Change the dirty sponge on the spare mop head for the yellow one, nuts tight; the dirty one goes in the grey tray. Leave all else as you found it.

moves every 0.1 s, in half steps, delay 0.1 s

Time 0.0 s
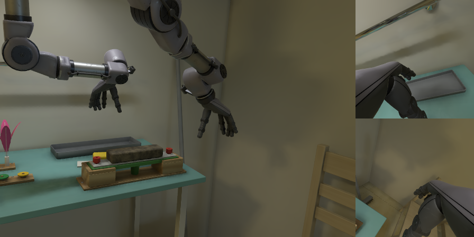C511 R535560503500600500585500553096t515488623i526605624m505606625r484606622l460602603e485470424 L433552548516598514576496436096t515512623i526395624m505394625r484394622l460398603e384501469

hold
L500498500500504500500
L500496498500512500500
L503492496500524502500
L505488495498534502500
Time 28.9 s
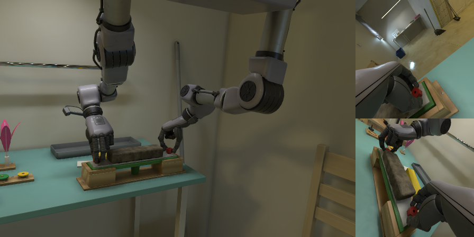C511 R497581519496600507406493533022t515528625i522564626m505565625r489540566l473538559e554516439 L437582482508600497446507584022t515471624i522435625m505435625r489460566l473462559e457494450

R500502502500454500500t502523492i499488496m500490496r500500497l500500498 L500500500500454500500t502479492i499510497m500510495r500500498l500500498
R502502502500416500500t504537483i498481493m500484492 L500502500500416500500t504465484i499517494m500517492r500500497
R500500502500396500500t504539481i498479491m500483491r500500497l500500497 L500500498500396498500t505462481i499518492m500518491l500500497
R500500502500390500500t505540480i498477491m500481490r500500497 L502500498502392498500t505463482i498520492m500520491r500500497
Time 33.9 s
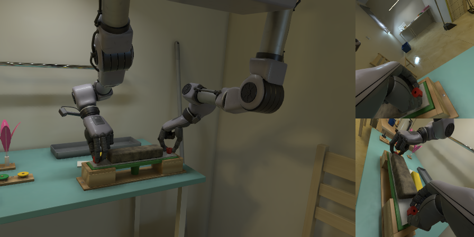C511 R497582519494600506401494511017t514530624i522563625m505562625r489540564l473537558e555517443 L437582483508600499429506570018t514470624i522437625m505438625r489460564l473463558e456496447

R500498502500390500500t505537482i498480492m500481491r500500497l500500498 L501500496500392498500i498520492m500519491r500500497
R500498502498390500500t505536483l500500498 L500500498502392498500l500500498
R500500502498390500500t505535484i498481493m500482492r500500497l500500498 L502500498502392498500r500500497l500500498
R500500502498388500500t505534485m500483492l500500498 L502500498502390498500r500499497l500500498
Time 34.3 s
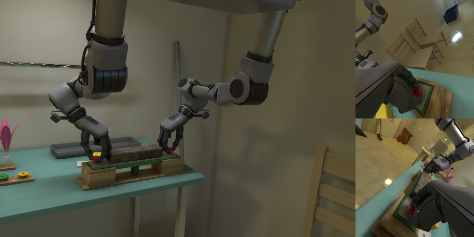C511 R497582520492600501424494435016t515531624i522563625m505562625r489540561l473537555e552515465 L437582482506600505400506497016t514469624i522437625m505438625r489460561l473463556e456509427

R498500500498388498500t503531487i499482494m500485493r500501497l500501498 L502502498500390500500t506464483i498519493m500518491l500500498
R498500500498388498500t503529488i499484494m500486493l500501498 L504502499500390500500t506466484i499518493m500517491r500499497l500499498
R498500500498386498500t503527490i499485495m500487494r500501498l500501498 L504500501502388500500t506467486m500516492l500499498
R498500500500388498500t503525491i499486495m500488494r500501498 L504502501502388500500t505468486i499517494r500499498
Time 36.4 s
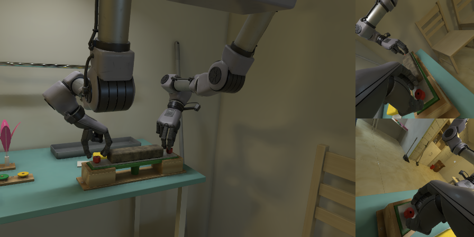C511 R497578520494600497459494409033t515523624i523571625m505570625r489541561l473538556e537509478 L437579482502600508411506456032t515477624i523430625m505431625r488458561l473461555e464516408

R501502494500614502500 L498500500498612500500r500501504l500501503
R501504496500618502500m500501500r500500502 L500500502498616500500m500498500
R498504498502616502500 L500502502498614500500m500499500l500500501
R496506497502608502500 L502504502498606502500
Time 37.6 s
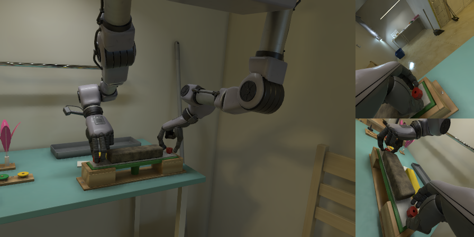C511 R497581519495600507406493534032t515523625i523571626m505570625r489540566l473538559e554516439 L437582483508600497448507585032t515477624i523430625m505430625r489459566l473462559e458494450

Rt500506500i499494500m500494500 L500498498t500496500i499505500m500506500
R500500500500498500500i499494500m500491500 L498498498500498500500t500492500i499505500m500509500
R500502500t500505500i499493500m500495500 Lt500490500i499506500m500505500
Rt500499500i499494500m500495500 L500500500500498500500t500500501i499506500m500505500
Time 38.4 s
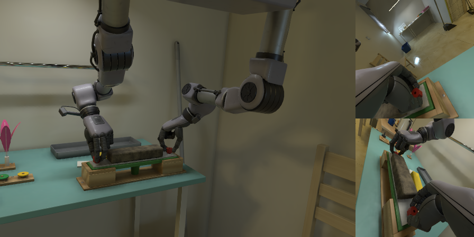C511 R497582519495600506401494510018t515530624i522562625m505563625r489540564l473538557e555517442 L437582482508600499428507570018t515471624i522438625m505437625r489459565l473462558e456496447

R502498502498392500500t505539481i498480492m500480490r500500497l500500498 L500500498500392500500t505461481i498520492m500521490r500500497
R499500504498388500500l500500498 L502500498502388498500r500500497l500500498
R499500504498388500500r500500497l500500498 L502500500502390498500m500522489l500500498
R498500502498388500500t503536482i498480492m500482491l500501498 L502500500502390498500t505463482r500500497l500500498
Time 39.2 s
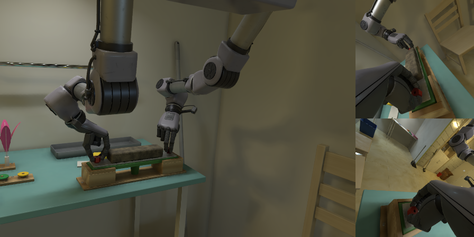C511 R497581520494600494495494400017t516531624i522562625m505563625r488541557l473539552e533506482 L438582482501600507434506425017t515469624i522438625m505437625r488459558l473461553e466516404

R494500499500394498500t502530488r500501499l500501499 L500502500502396502500r500499499
R496498497500432498500t502529488i499485494m500485493r500502499 L498500500502434502500t503470487m500517492r500499499l500499499
R498498498500476498500t502528489i499485495 Li499515494
Rt502525491i499487496m500487494 Lt503473489i499513495m500516493
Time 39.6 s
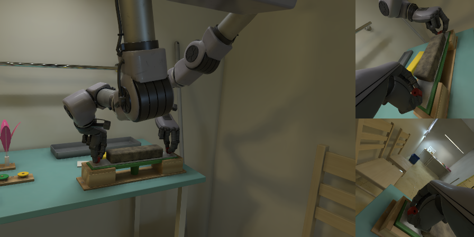C511 R497581520499600491552493415017t515530624i522562625m505563625r488543556l472540551e518495487 L438581482497600507488507401017t515470624i522438625m505437625r488458556l472460551e484516396

Rt501520493i499490497m500489495 Lt503471488i499515495m500517492
R498500500t501516495i499492497m500492496 Lt502476491i499512496m500514494
Rt500506499i500497499m500497499 Lt501491498i500504499m500505498
R498498500t500501500i500500499m500500501 L498500500t500501500i500500499m500499500
R498496500500502500500t500500499i500501500m500501500 L498496500500504502500i500499500
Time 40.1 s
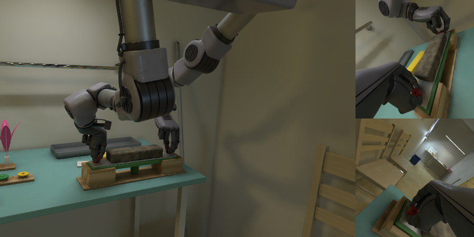C511 R497581520500600492553493415020t515529624i522563625m505563625r488543556l472540551e518494487 L438581482496600508488507401019t516471624i522437625m505437626r488457556l472460551e485516396

R500494500500510500500 L498494500500510500500
R500488500500536500500t500500499m500501499 L498488500500536500500t500500499i500500499m500500499
R500484500500566502500t500498500i500502500m500503500 L498486500500566500500t500502500i500498500m500498500
R502488500500592502500t500494501i501507500m500506500r500499503l500499502 L498486502500592500500t500506500i501494500m500494499r500501503l500501502
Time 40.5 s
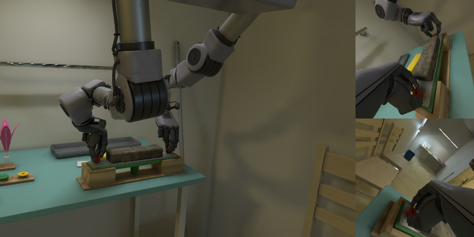C511 R497579520498600492536493407022t515528624i522564626m505565625r488543556l472540551e520497486 L438580482497600508470507405022t515472624i522436625m505435625r488457556l472460551e482517396

R504494499500608500500t500495501i501506500m500505500r500499505l500499504 L498492502498608500500r500502506l501502505
R502498498500614500500r500499505l500499504 L498496502498614498500t500503500i500497500m500497500r500503507l501502506
R500500498500614502500t500500499r500499505l500499505 L498498500498614498500r500501506l500501505
R503500496500616502500t500501500r500499504l500499504 L498500500500616498500r500500504l500500503
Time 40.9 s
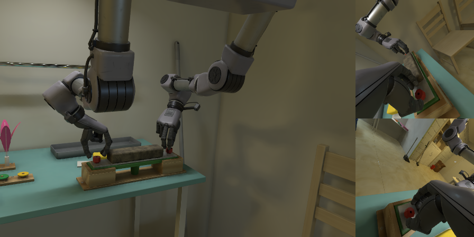C511 R497578520494600497459495409033t515523625i523570626m505570625r488542561l473539555e537508479 L437578482503600508411506454032t515477624i523430625m505430625r489460562l473462556e464516408

R503500496500614502500r500498504l500499503 L500500502498614498500l500500502
R499502496502614502500l500499502 L500500502498614500500
R499504496502616502500r500499502 L501500504498616500500r500500501
R499508496502608502500 L502504500498608500500
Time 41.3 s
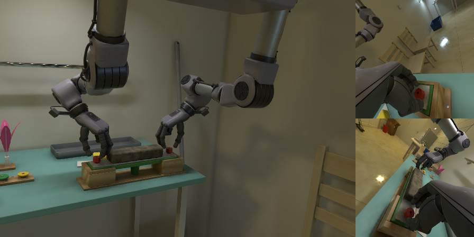C511 R497578520494600503404495471032t515524625i523571626m505570625r489540565l473538559e554516460 L437579482508600503407506536032t515477624i523430625m505430625r489460565l473462559e456507432

R498512498502598502500 L502508502498598500500
R498514500502568502500 L502512502498568502500
R500514500504536501500 L502510502498538502500
R500510500502514498500 L502508500
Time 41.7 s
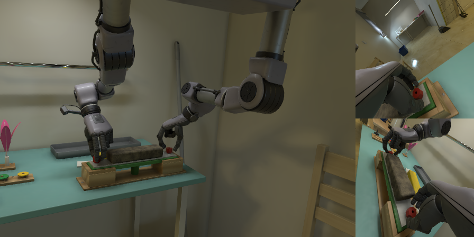C511 R497580519495600506405493530032t515524625i523571626m505570625r489540566l473537559e554516441 L437581482508600497443507582032t515477624i523430625m505430625r489460566l473462559e457495448

L500502500500504500500
hold
hold
Rt500502500i500498500m500498500 Li500501500m500502500
R500500500502500502500t500505500i499494500m500495500 Lt500496500i500505500m500505500
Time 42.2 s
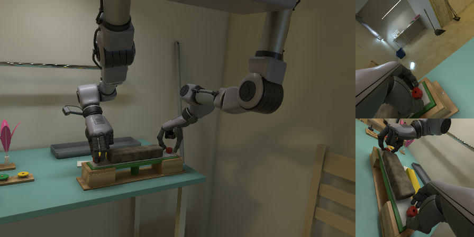C511 R497581519496600507406494534032t515524625i523571626m505570625r489540566l473537559e553516439 L437581483508600497447507584032t515477624i523430625m505430625r489460566l473462559e457494450

Rt500505500m500492500 Lt500492500i499508500m500505500
R502500500500498500500t500505500i499494500m500495500 Lt500490500i500505500m500505500
R500500500t500505500i499494500m500495500 Lt500497500i500505500m500505500
R500500500500492500500t500507498i500495499m500497499 L500500500500492502500t500496499i500504499m500503499
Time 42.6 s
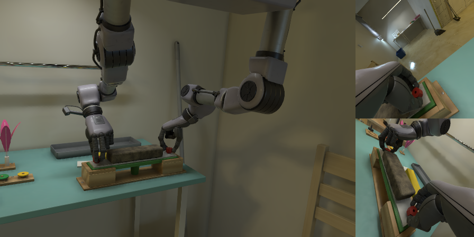C511 R497581519495600508406493533022t515528625i522565626m505564626r489540566l473537559e554516439 L437581482508600497447507584021t515472624i522436626m505435626r489460566l473462559e457494450

R502502500500456500500t502523492i499488496m500490495r500500498l500500498 L500502498500454502500t502481493i499512496m500510495r500500498l500500498
R502502502500416498500t504536483i499482492m500484491r500500497 L500502498502416500500t503471488i499515494m500513493r500500497
R502500502500394500500t505538482i498480492m500482491l500500497 L500500498502396498500t504470488i499515495l500500497
R502500502498392500500t505539481i498479491m500481491r500500497 L501500496500392498500t505468486i499517493m500514493r500500497
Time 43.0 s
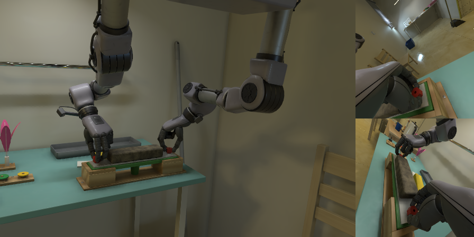C511 R497581519494600506400494501017t515531624i522563625m505562625r489540564l473537558e556517448 L437582482508600500422506562017t515470624i522437625m505438624r489460564l473462558e456499443

R500498502498388500500r500500497l500500498 L502500498500390498500t505465483i498519492m500516492r500500497l500500498
R500500502498388500500l500500498 L502500498500392500500t506464482i498520492m500517492l500500498
R500500502498388500500t505537482i498480492r500500497l500500498 L502500498502388500500r500500497l500500498
R498500502498390498500t504534484i498480493m500483492l500501498 L504502499502390500500l500499498
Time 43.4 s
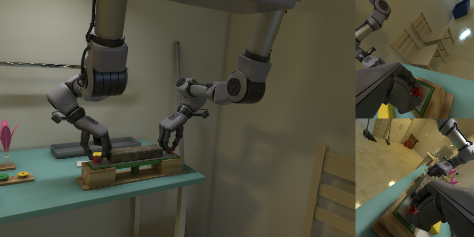C511 R497581520491600500431494428016t516531624i522563625m505562625r489540561l473537555e548514471 L437581482505600505401506487016t514469623i522437625m505438625r489460561l473462555e457511421

R498500502500388498500t503533485i499482493m500484492r500501497l500501498 L504502499502390500500
R498500500500388498500t503531487i499482494m500485493l500501498 L502500500502390500500r500499498l500499498
R498500500500388498500t503529488i499483494r500501498l500501498 L502502500502388500500
R498500500498394498500m500486493r500501499 L502500500502396500500
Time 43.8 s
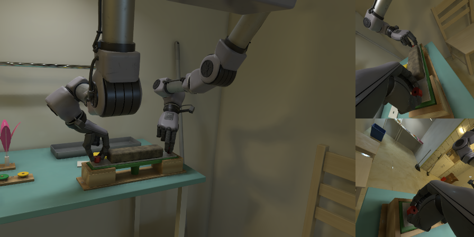C511 R497581520494600494505494400017t515531624i522563625m505562625r488541557l473538553e529503484 L437581482500600508442506419016t514469623i522437625m505438625r488459558l473461553e471517400

R498498500500434498500t502528489i499484495m500486494r500501499l500501499 L502500500502438502500t506466484r500499499l500499499
R498498498500476498500t502527489m500487494r500502499l500501499 L500500500502478502500
Rt502524491i499486495m500488495 L500500500500496502500t506469486i498519493m500516493r500499499l500499499
R498500500t501520493i499489496m500491496 Lt505476491i499515495m500512495r500499499
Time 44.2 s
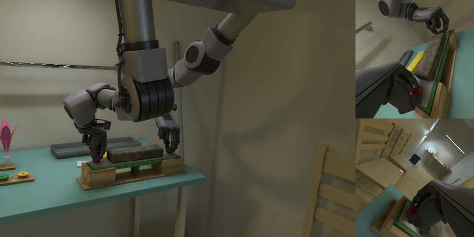C511 R497581520499600491553493415017t515531624i522563626m505562625r488542556l472540551e518495487 L438581482496600508488507401016t515469623i522437625m505438625r488458557l472460551e485516396

Rt501521493i499488496m500490496 Lt504477491i499514495m500511495
hold
Rt501518495i499490497m500492497 Lt502482494i499511496m500508496
Rt500506498i500497499m500497499 Lt501494499i500504499m500503499
R500498500t500500499i500501500m500501500 Lt501500500i500499500m500499500
R500496500500502500500t500499500 L500496500500504500500t501500500
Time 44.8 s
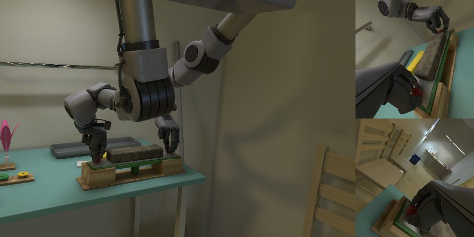C511 R497581520499600491553493415018t515530624i522563626m505563625r488543556l472540551e518495487 L438581482496600508488507401018t515470624i522437625m505437625r488457556l472460551e485516396

R500492500500510500500i500501500m500501500 L500492500500510500500t500500499i500499500m500499500
R502488500500536500500t500499500i500501500 L498488500500536500500i500499500m500499500
R502486500500566500500t500498500i500503500m500503500 L498486502500566500500t500502500i500497500m500497500
R502488500500592500500t500494500i501505500m500506500r500499503l500499502 L498488502500590500500t500506500i501494500m500494500r500501503l500501502
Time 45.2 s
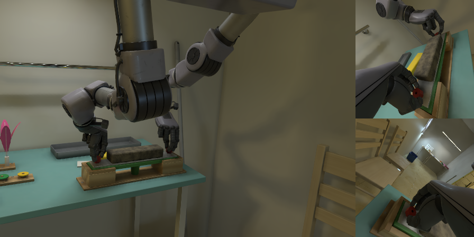C511 R497580520498600492542493410022t515528625i522566626m505564626r488543556l472540551e521497485 L438580482496600508476507403022t516472623i522435625m505435625r488457556l472460551e482517396

R502494498500610500500t500495500r500497506l501498505 L498492502500608500500t499506501i500496500m500495500r500502506l500501504
R504498499500614502500t500498500r500497506l501498507 L498496500498614500500t499503501r500503507l500501504
R503500496500614502500r500498506 L496496499498616498500r500502506l500501505
R503500496500612502500r500500505l500500504 L498498502498612498500t500499500r500501504l500501504
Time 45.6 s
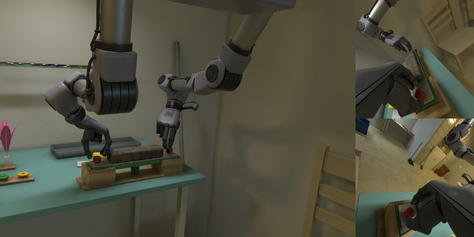C511 R497578520493600496468494405033t515523624i523571626m505570626r489541561l473538555e538509478 L437578482502600508416506446033t515478624i523430625m505430625r489459561l473461554e464516408

R501500496500616502500 L498500502498614500500r500500503l500501504
R501502496499618504500r500500502 L500502502498616500500
R498504498499616504500 L500502502498614500500
R498508498500608502500 L500504502498608500500
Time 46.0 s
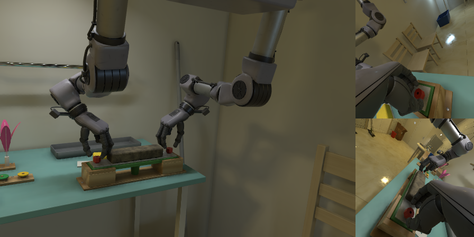C511 R497578520493600503408494462032t515524624i523571626m505570625r489540566l473538559e555517460 L437579482508600504404506527032t515477624i523430625m505430625r489460566l473462559e456507432

R498510498502596500500 L500506502498596502500
R498514498502568500500 L500510502498568502500
R500514498502536500500 L502512500498538502500
R500510500502514500500 L500508502500516502500
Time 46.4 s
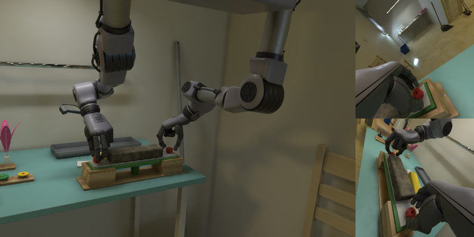C511 R497580519495600506404493528032t515524624i523571626m505570625r489540566l473538559e554516440 L437580482509600498441507581032t515477624i523430625m505430625r489460566l473462559e457496448

R500504500502504500500
hold
hold
Rt500502500i500496500m500498500 L502500500t500498500i500502500m500501500
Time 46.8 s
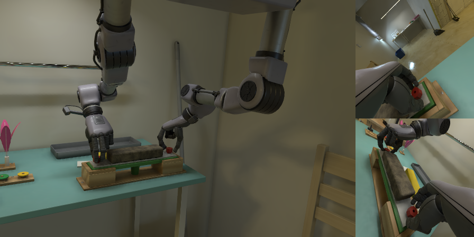C511 R497581519495600507406493534032t515524624i523571626m505570625r489540566l473538559e554516438 L437581482508600497447507585032t515477624i523430625m505430625r489460566l473462559e458494449

Rt500505500i499493500m500495500 Lt500495500i499505500m500505500
Rt500506500i499493500m500495500 L502500498498498500500t500492500m500508500
R500502500500498500500i499493499m500494500 Lt500496500i499505500m500505500
Rt500502500m500494500 Lt500501500i499505500m500505500
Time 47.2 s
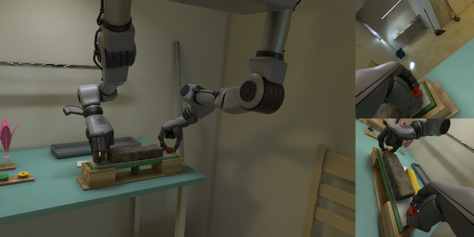C511 R497581519495600508406493534022t515528625i522564626m505565626r489540566l473538559e554516438 L437581482508600496446507584022t515472625i522434625m505436625r489460566l473462559e458494450

R500500500500492500500t500507498i500495498m500497498 L500500500500492500500t500499500i500501500m500501500
R502500500500456498500t502523492i499488496m500491495r500500498l500500498 L500500500502454500500t501483495i499507497m500507497r500500499l500500499
R502502502500416498500t503531488i499484495m500488494r500500497 L498500500502414500500t504467488i499514495m500513494r500500497l500500497
R502500502500396500500t504530488i499483494m500486494r500500497l500500497 L498500498500396500500t506459480i498520492m500519490
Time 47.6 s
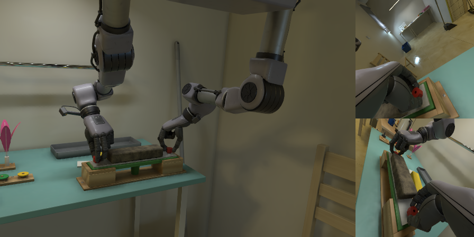C511 R497581519495600507401494512018t515530624i522563625m505563625r489540565l473538558e555517442 L437581482508600499429506570019t514470624i522436625m505437625r489460565l473462559e457496447

R502498502498388502500t504533485i498481493m500485493r500500497 L500500498500392498500t506461481r500500497
R501500504498386500500t505536483i498479492m500483492r500500497l500500498 L501500496500390498500i498522491m500520490r500500497l500500498
R499500504498390500500t505538481i498478491m500482491r500500497l500500498 L501500496500390498500l500500498
R498500502498390500500r500500497l500500498 L503500496502390500500r500500497l500500498
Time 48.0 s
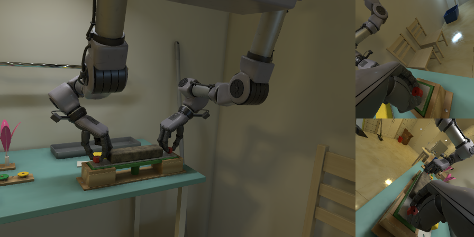C511 R497581520491600501424494435017t515531624i522563626m505562625r489540561l473538556e552515466 L437581482506600504400506497016t513468624i522436625m505438625r489460561l473462556e456509427

R498500500498390498500t505536483m500483492r500501497l500501498 L504500499502390500500t508464483i498521492m500518491l500499498
R498500500500388498500t504534484i498479492m500484492r500501497l500501498 L504500499502388500500t508466484i498520493r500499497l500499498
R496500499500388498500t504533485i498480492l500501498 L504500501502390500500t507467485i498519493m500516492l500499498
R496500499500386498500t504531486i498481493m500486493r500501498l500501498 L504500501502388500500t506469486i498518494m500515493r500499498l500499498
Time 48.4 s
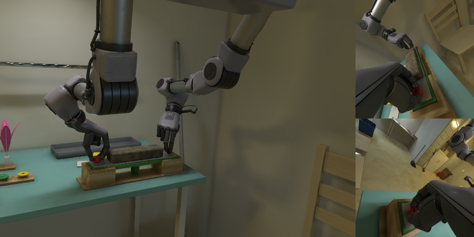C511 R497581520494600494495494400017t515531624i522563626m505562625r488541557l473539553e534506482 L437581482500600508434506425017t514469624i522436625m505438625r488459558l473461553e466516405

R496500499500394498500t504530487i499482493m500487494 L504500501502394500500t506470487i499517494m500514493r500499498
R498498500500432498500t504529488r500502499l500501499 L504500501502432500500t506471488m500514494r500499499l500499499
R498498498500474498500i499483493 Lm500513494r500498499
Ri499483494 Lt505471488i499516494
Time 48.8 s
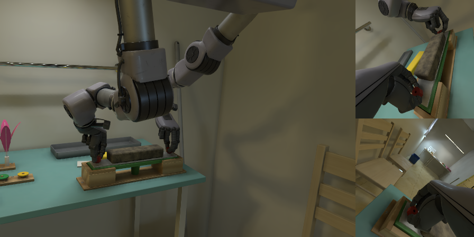C511 R497581520499600491552493415017t515530624i522562625m505562625r488543556l472540551e519495487 L438581482496600507487506401017t515469624i522436625m505438625r488458556l472460551e484516396

R498500500t503528488m500488494
Rt503529488m500487494 L502500500
hold
Rt502523491i499486495m500490495 Lt504477491i499513496m500511495
Rt501508498i500495499m500496499 Lt501492498i500505499m500504499
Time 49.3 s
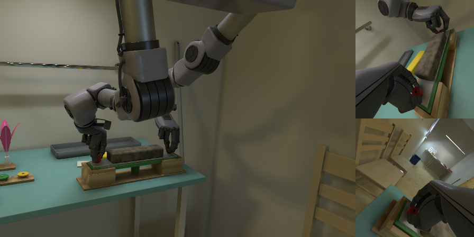C511 R497581520500600492553493415017t515530624i522563626m505563625r488543556l472540551e518495487 L438581482495600507487506401017t515470624i522436625m505438625r488457556l472460551e485516396

R498498500t500499500i500501500m500501500 Lt500501500i500499500m500499500
R498496500500502500500 L500496500500502500500
R500492500500510500500i500501500 L500492500500510500500i500499500
R500488500500536500500t500500499m500501500 L500488500500536500500t500499500i500499500m500499500
R502486500500566500500t500498500i500502500m500503500 L498486500500566500500t500502500i500497500m500497500
